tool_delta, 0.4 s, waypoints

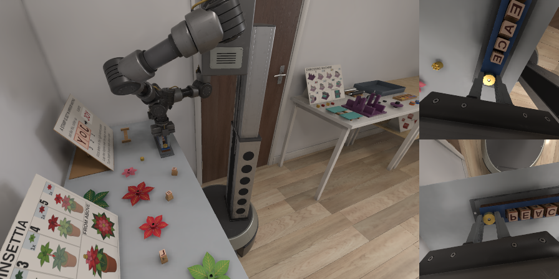R -306 593 1050, 0 100 0, 46 0 -89, 25. L -232 592 874, 0 100 0, 88 0 47, 25. Base. Camera 1441, 1 54 84, 100 -1 0

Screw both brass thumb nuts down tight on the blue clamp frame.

R500499500500500574510 L500501500500500574510 B500500500
